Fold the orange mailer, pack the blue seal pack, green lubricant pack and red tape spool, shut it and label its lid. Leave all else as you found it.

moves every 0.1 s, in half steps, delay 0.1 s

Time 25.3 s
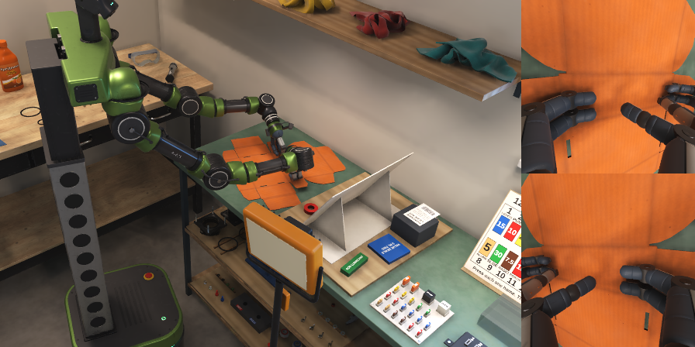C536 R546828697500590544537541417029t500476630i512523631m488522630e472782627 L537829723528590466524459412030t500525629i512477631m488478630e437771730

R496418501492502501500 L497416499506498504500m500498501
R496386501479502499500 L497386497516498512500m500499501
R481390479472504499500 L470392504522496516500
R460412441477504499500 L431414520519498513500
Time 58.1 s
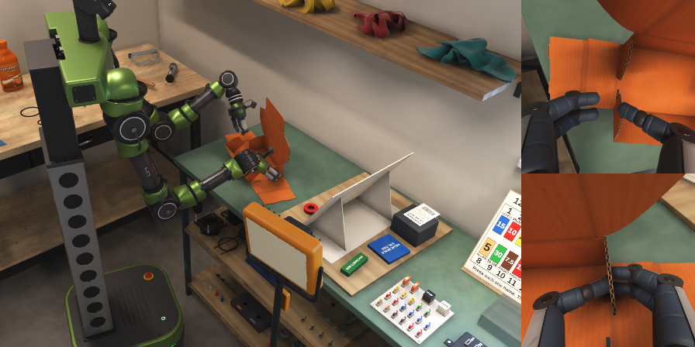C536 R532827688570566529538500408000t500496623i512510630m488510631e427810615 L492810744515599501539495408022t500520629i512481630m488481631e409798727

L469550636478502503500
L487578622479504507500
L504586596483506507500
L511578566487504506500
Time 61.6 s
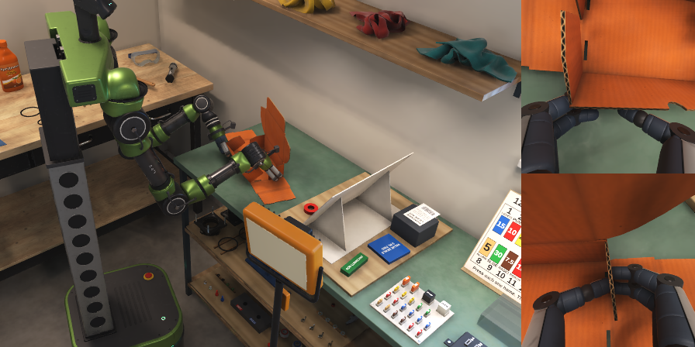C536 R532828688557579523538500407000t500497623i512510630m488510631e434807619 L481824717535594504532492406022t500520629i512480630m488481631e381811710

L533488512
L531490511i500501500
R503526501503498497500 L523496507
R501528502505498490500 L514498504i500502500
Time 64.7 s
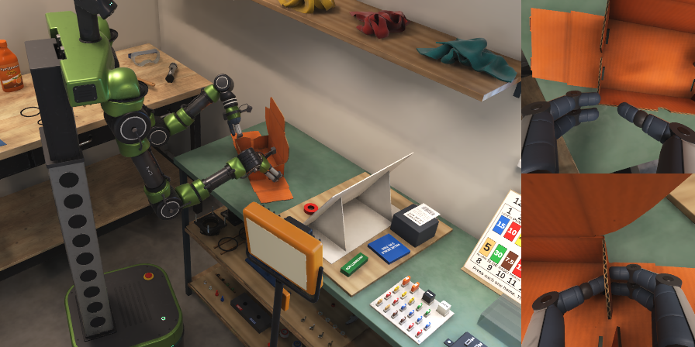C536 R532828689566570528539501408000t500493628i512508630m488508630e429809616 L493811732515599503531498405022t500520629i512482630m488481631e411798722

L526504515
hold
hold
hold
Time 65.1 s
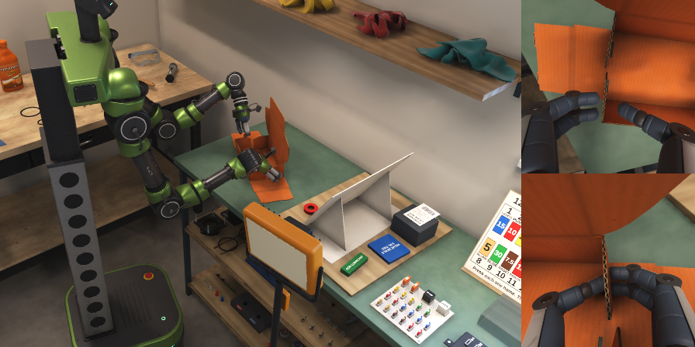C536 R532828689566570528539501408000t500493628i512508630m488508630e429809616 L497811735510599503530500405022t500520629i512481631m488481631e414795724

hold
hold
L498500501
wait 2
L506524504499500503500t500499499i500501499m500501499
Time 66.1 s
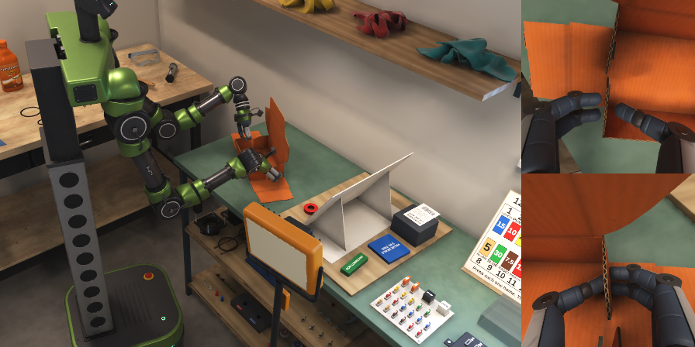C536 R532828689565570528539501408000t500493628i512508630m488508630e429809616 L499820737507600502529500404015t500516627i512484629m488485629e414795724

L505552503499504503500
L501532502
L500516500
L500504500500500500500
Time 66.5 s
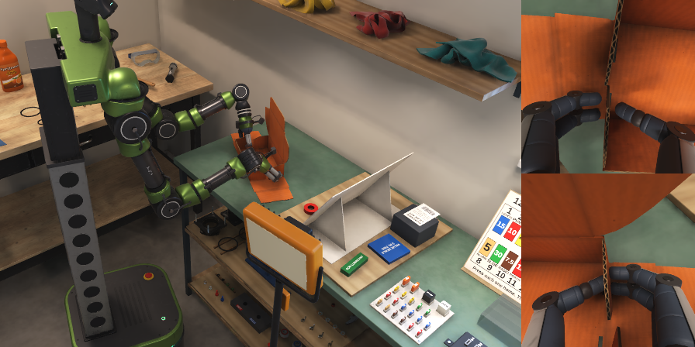C536 R532828689565570528539501408000t500493628i512508630m488508630e429809616 L499827737505600501527500404017t500518629i512483630m488484630e414795724

Lt500496500i500504500m500504500
L500500500t500495500i500505500
Lt500495500m500505500
Lt500495500i500505500m500505500
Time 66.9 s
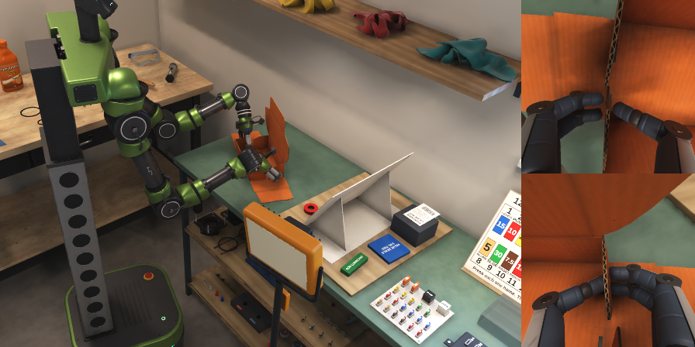C536 R532828689565570528539501408000t500493628i512508630m488508630e429809616 L499827737505600501527500404009t500513629i512487630m488487630e414795724

Lt500495500i500505500m500505500
Lt500495500i500505500m500505500
Lt500495500i500505500m500505500
Lt500498498i500502499m500501499
Lt500492494i500506496m500505496
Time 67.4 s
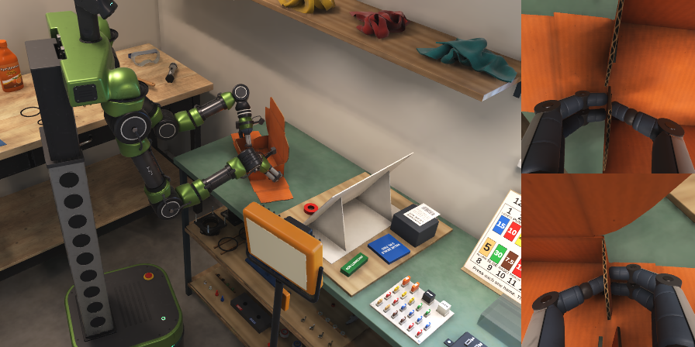C536 R532828689565570528539501408000t500493628i512508630m488508630e429809616 L499827737505600501527500404000t500509630i512492631m488492631e414795724

Lt500487489i500510493m500510493
Lt500486489i500511493m500511493
hold
hold
R496522501498506501500
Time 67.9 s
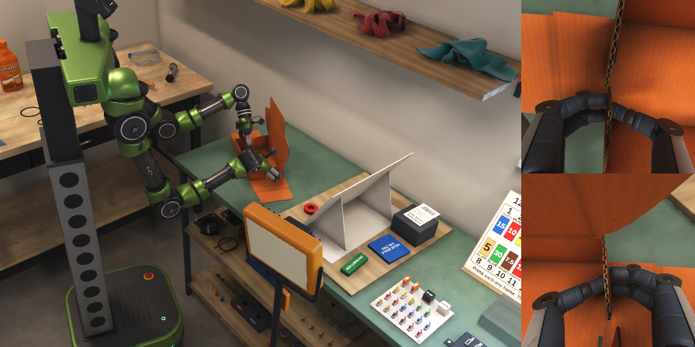C536 R532828689565570528539501408000t500493628i512508630m488508630e429809616 L499827737505600501527500404000t500507628i512492630m488493629e414795724

R496522501495510512500 Lt500487491
R497520503492514521500
R497516503493516523500 L500500500
R496510501493516517500 L500504500498500507500
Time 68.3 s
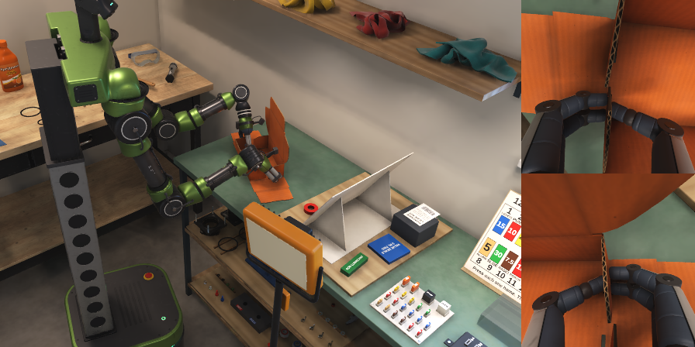C536 R532829689559578522533501406000t500493628i512508630m488508630e433808618 L499827737505600502527500404000t500507628i512493629m488492630e414795724

R496510501494514508500 L503510501497500511500
L504516501495500516500
L504518501495500516500
R497510499500502500500 L504518501494500519500
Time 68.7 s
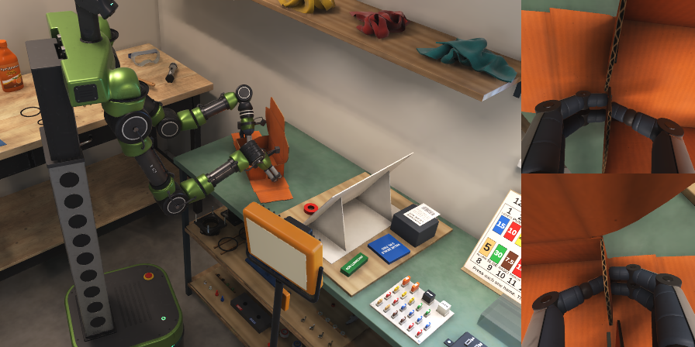C536 R532830689557580516528500404000t500492628i512508630m488508631e433807619 L500829737498600500527500404000t500507628i512493629m488492629e417793725

L504518501495500516500
R497510499502500493500 L503514501495500512500
R497510497505500484500
R497512497507500475500 L500510500499500503500
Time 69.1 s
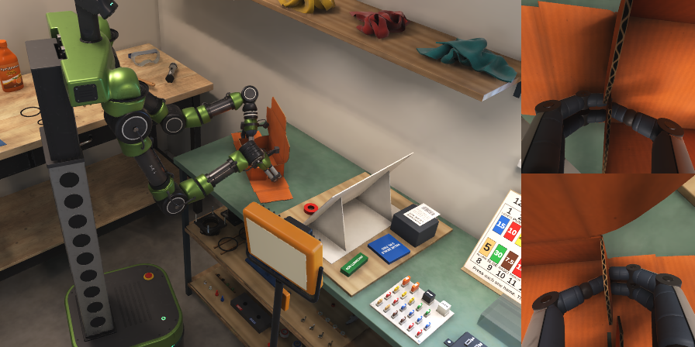C536 R532829689560578517528500404000t500492629i512508630m488508630e432808619 L500830737491600497527500404000t500507628i512493629m488492629e421789726

R497514499509500470500
R497514499508500468500
R497516499509500470500
R497518497505500477500
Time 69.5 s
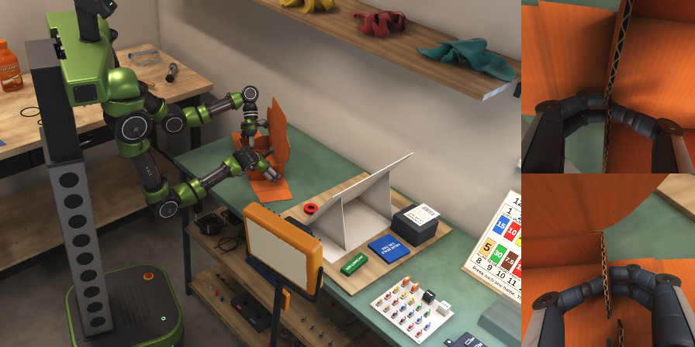C536 R532828689571567521527500404000t500492629i512508631m488508630e426810616 L500830737490600498527500404000t500507628i512493629m488492629e421789726

hold
hold
hold
hold
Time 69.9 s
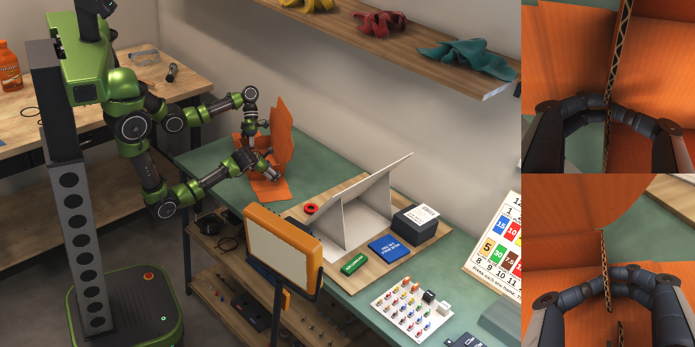C536 R532828689572566520527500404000t500492629i512508631m488508630e426810615 L500830737490599498527500404000t500507628i512493629m488492629e422789726

Rt500507495i500494496m500494497 Lt500493496i500506497m500506498
Rt500512491i500490494m500490495 Lt500500501i500501500m500501500
Rt500514489i500488492m500488493 Lt500502500i500499500m500499500
Lt500503500i500497500m500497500
Ri500489493 Lt500503499i500496500m500496500
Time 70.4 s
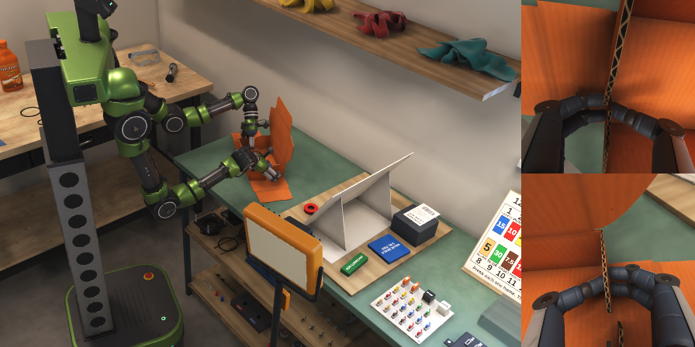C536 R532828689572566520527500404000t500493628i512507630m488507630e426810615 L500831738490599497527500404001t500509628i512492629m488491629e421789726

Lt500505500i500494500m500495500
Lt500505501i500496501m500496501
Li500497501m500497501
L500488500501500497500t500506501i500495501m500494501
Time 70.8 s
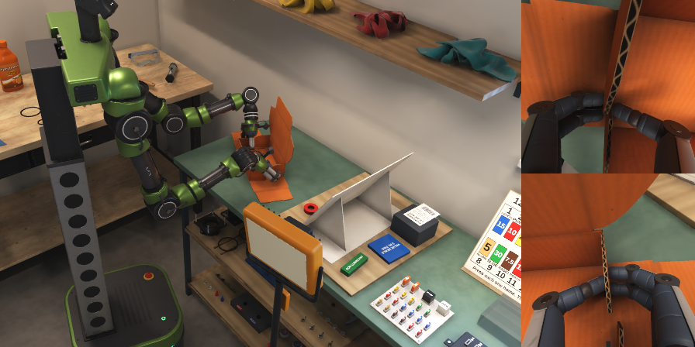C536 R532828689572566520527500404000t500493628i512507630m488507630e426810615 L500831737490599497527500404011t500514628i512486630m488487629e421789726

L502472499501500491500
L502448499505500484500
L502428499508500474500i500498500
L500416500510502467500
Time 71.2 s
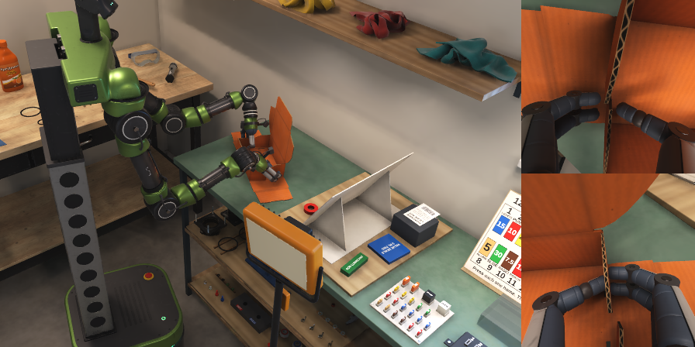C536 R532828689572566520527500404000t500493628i512507630m488507630e426810615 L501826738496600499527500404021t500519629i512482631m488481630e419791726

R494524500505498488500 L499414498509502463500
R493526498503498491500 L489426525505500469500
L474444567496498480500
R493526498503500491500 L463470613486494490500
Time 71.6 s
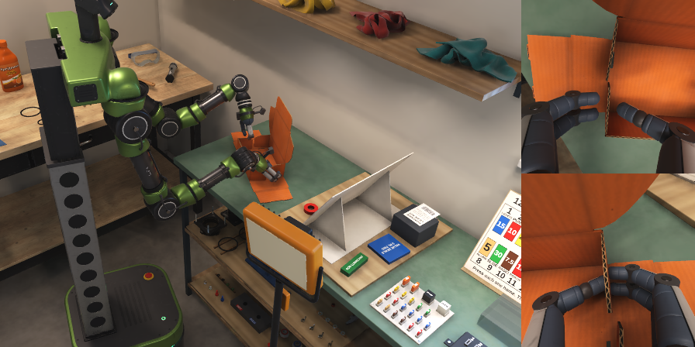C536 R532828689572567520527500404000t500493628i512507630m488507630e426810615 L501813739515599503526499404021t500520629i512481631m488481630e415794726

R492526501501500491500 L461498639480490496500
R492526501 L473530643480492502500
R493526498503498491500 L493564633482500508500
L507582607483510512500
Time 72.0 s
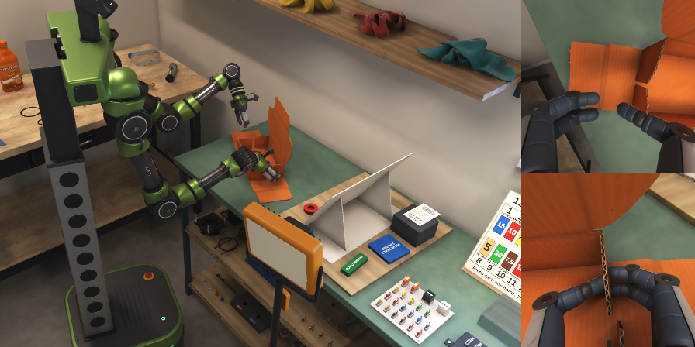C536 R532829689571568519526500404000t500493628i512507630m488507630e426810615 L496813761517598494530489405021t500520629i512481631m488481630e414790739

L516582577485512511500
L515562546490512508500
L511536520
hold
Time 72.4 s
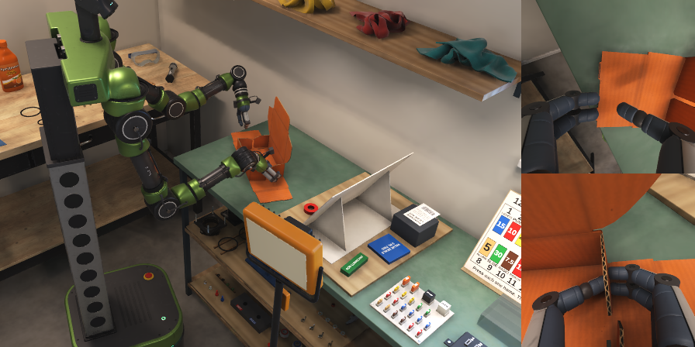C536 R532829689571568520527500404000t500493628i512507630m488507630e426810615 L498826773510598484525482405021t500520629i512481631m488481630e419781747

hold
L500500500
hold
L499502498
L499516496
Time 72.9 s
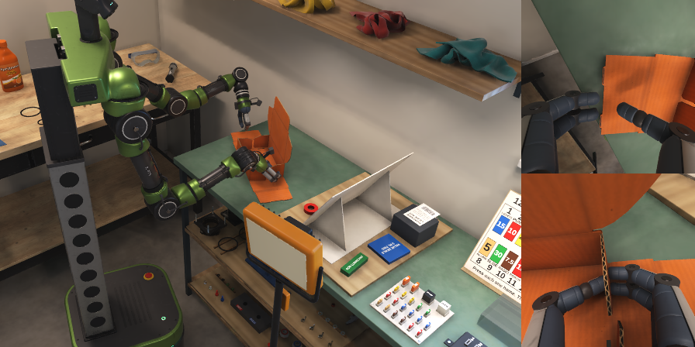C536 R532829689571568520527500404000t500493628i512507630m488507630e426810615 L498827774510598484524482405021t500520629i512481631m488481630e419781747

L498532492501498502500
L498538492
L499532492
L501520491500500500500
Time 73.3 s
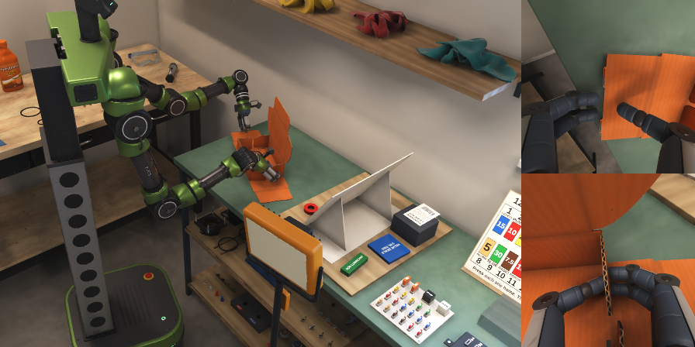C536 R532829689571568520527500404000t500493628i512507630m488507630e426810615 L498831773509598485525483405021t500520629i512481631m488481630e419782746

L503510489
L503506484
L505506482m500499502
L503504484
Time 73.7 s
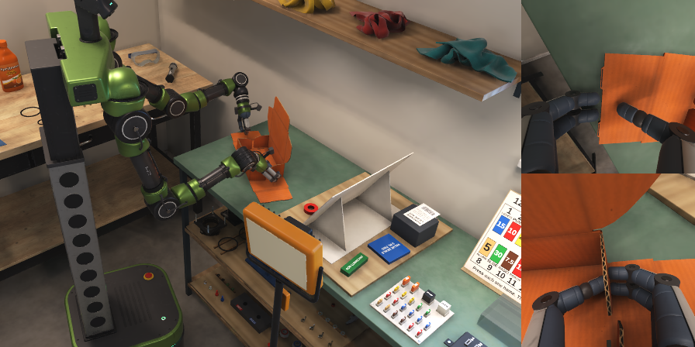C536 R532829689571568520527500404000t500493628i512507630m488507630e426810615 L498832772509598485525483405021t500520629i512481630m488482629e419782746

L502502487m500499503
L500488487m500499503
L501474485
L503464482496500499500
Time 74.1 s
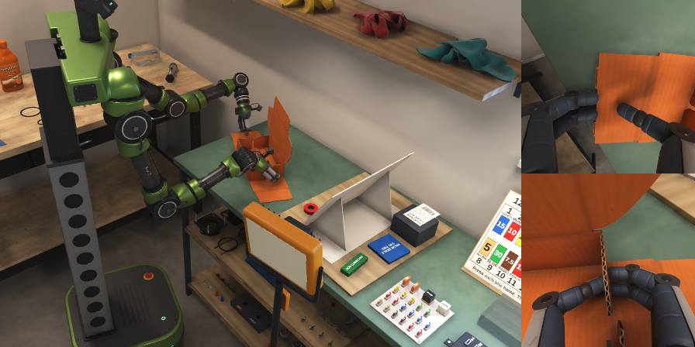C536 R532829689571568520527500404000t500493628i512507630m488507630e426810615 L498831771509598485525483405024t500520629i512479632m488479632e419783745

L505456482491500497500m500503500
L505456477485502494500i500505498m500505499
L507456475479502494500i500507498m500507498
L507458470477502495500i500503498m500509496
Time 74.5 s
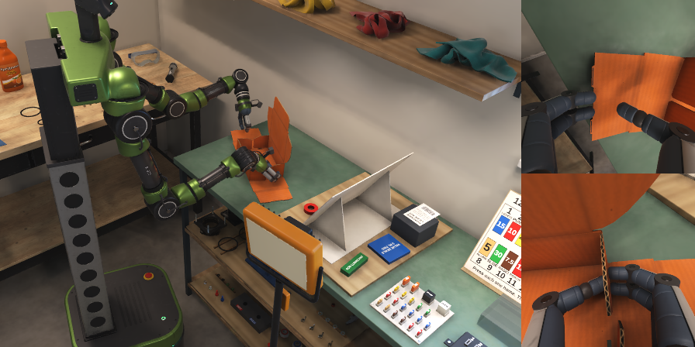C536 R532829689571568520527500404000t500493628i512507630m488507630e426810615 L499825769511597480525478406026t500520629i512480631m488473634e419782745

L508460468475502493500i500501500m500512495
L509466463472502492500i500499500m500514494
L508472466472500492500t500505501i500495501m500511495
L502482487481496494500t500505500i500495500
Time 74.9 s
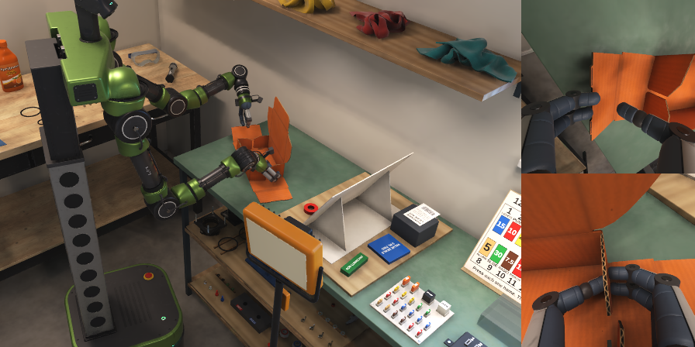C536 R532829689571568520527500404000t500493628i512507630m488507630e426810615 L500818765514593467523465409023t500520629i512482630m488477630e419781747

L494492515491494497500m500505499
L488512542504496499500t500501500m500497501
L487532550509502503500m500494502
L489534537510504505500
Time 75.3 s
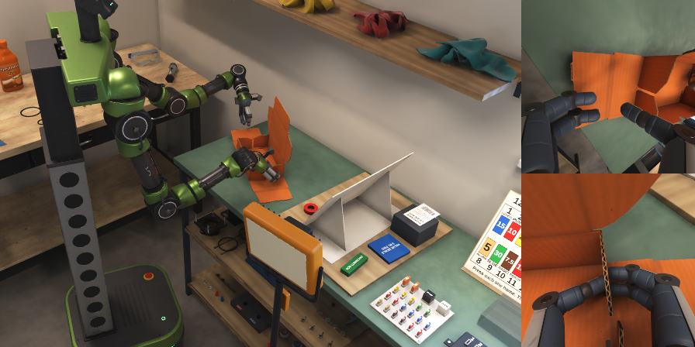C536 R532829689571568520527500404000t500493628i512507630m488507630e426810615 L499818767517592463524460411028t500524629i512477630m488482629e419780749

hold
hold
hold
hold
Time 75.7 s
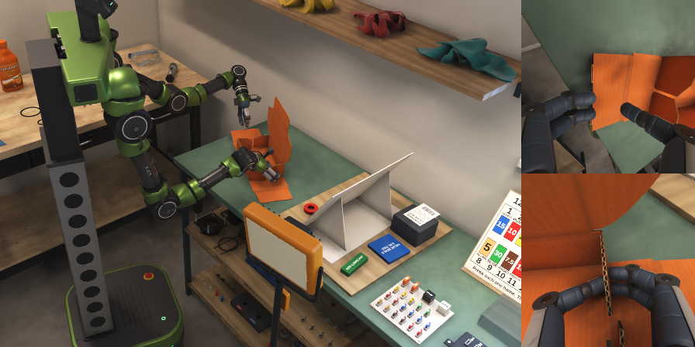C536 R532829689571568520527500404000t500493628i512507630m488507630e426810615 L498821771514593466523464410030t500524630i512477630m488477630e419779751

hold
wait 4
L499524503506500500500
L496546506511500503500
L495558504511500503500
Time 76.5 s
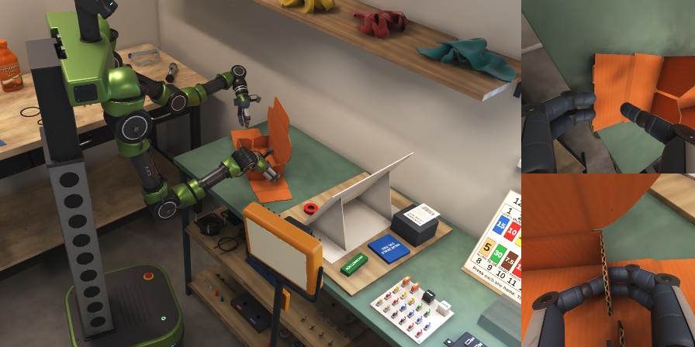C536 R532829689571568520527500404000t500493628i512507630m488507630e426810615 L498824771514594469523466409030t500524630i512477630m488477630e419779750

L496554501509500503500
L499536496
L500520494
L503506489
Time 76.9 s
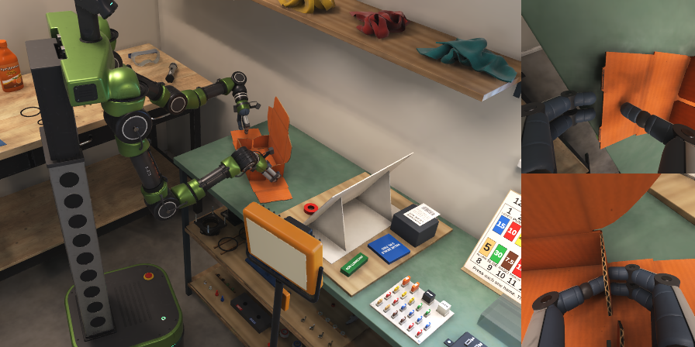C536 R532829689571568520527500404000t500493628i512507630m488507630e426810615 L497831771513595472524470408030t500524630i512477630m488478630e419780749

L505502482m500499501
L507500475
L506498473
L505492475m500499502
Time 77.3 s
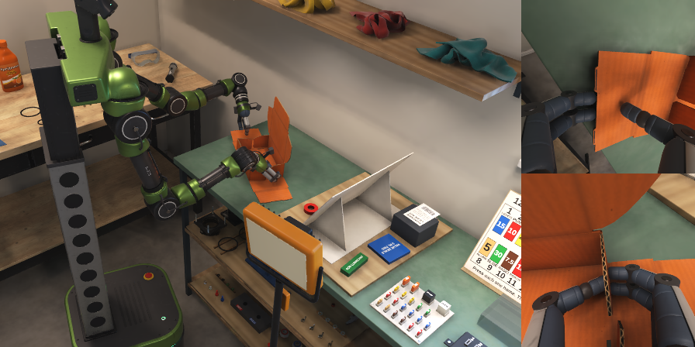C536 R532829689571568520527500404000t500493628i512507630m488507630e426810615 L498831769512595473524471407030t500524630i512477630m488477630e419781747

L504488480
L505480482499500496500
L505474482498500494500
L506468479496500493500m500500499
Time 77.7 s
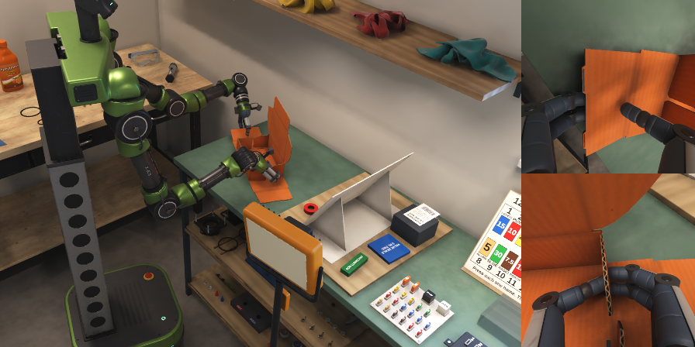C536 R532829689571568520527500404000t500493628i512507630m488507630e426810615 L499829766514595473523470408030t500524630i512477630m488477631e418783746

L505464475493500492500
L506462473491500492500
L506464473493500492500i500501500
L506474479
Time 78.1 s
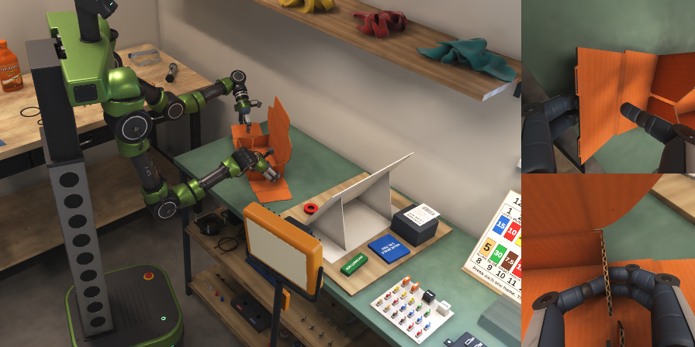C536 R532829689571568520527501404000t500493628i512507630m488507630e426810615 L500823762518593469522465409031t500524630i512476631m488477630e417785744

hold
Li500502500
hold
L499500498
hold
L500490494499502498500i500503499
L502472487501500496500
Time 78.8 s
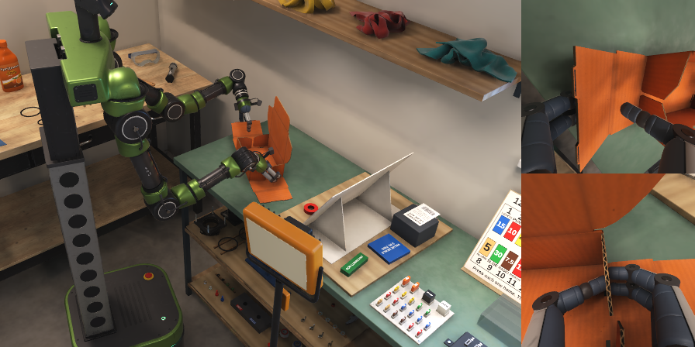C536 R532829689571568520527501404000t500493628i512507630m488507630e426810615 L500821760519593468522464409031t500524630i512476631m488477631e417785744

L505454477503500491500
L508444468506500487500
L510440453510500484500
L515440436514498485500
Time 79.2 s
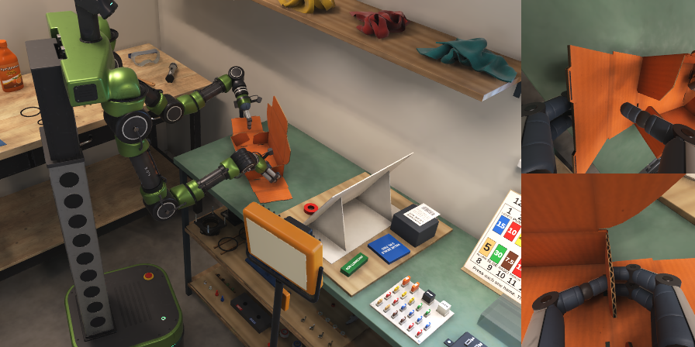C536 R532829689573566521527500404000t500493627i512508630m488507629e425810614 L501814757524592470520465408030t500524630i512477631m488477630e416788741

L520442420516498484500
L524450406515498482500
L526460399515498482500i500502499
L527476395515496482500
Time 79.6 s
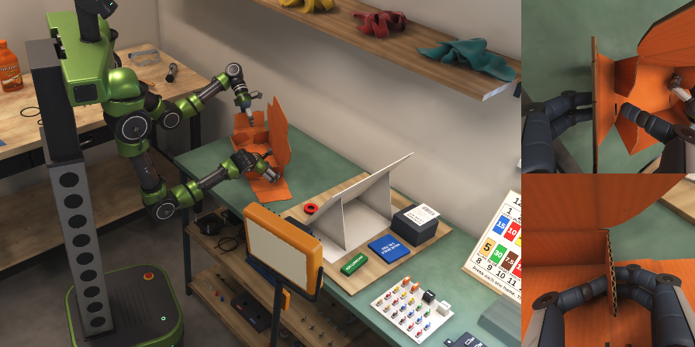C536 R532829689573565521527501404000t500493627i512508630m488507629e425810614 L505805745533592479518472406030t500524630i512477631m488477630e414792733

L527490401514496485500
L524502412511496488500m500501500
L518512431508498493500i500499500
L513518450508498498500i500499501m500504500
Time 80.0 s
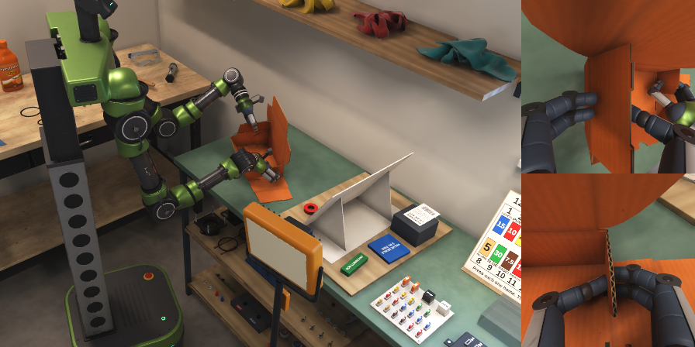C536 R532829689573565521527500404000t500493627i512508630m488507629e425810615 L509803730540591487518478404032t500524630i512478630m488472631e413796724

L503514489499502498500t500499499m500502499
L488490546487506498500t500500499m500506500
L470482602472510499500t500501500m500506500
L460490641463512497500t500500501m500505500
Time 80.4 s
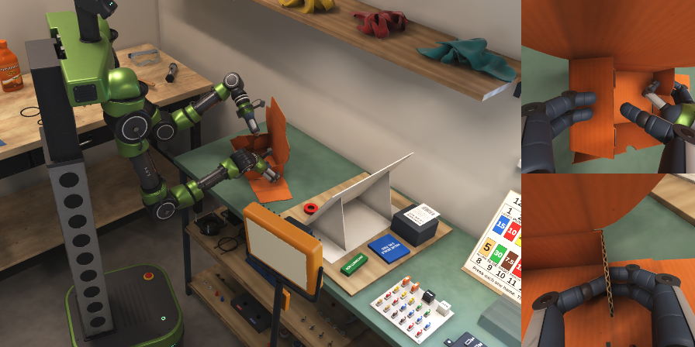C536 R532829689573565520527500404000t500493627i512507629m488508629e425810615 L509803729541590485516477404030t500524629i512477631m488476630e412796727

L456510649461514496500
L461528639462514493500
L468530603470510493500m500499500
L482520561m500498500
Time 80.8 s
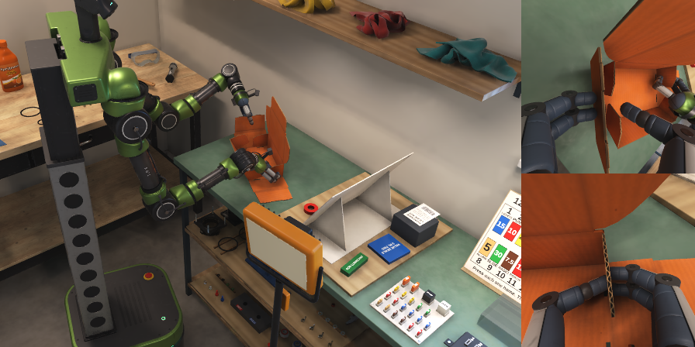C536 R532829689573566520527500404000t500493627i512507629m488507629e425810615 L503805752541583463508456410028t500524630i512477631m488479630e411791741

hold
L497502505
L500500500500500500500
hold
